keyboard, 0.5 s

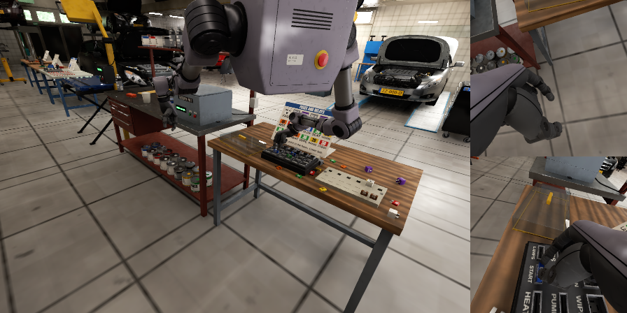R 275 549 1210, -27 94 -21, -50 5 87, 0, tips 17 36 125, 21 58 125, 5 44 74, -11 40 66, -27 38 60. L -343 414 1128, -11 82 -57, -37 -56 -74, 24, tips 15 -20 124, 23 -73 125, 5 -44 74, -11 -40 66, -27 -38 59. Base. Camera 631, 2 46 89, 100 -4 0

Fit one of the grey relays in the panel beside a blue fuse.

R> d16 r23 w13 i1 e1 l1 z26 thumb 2 -16 -1 index 2 13 -1
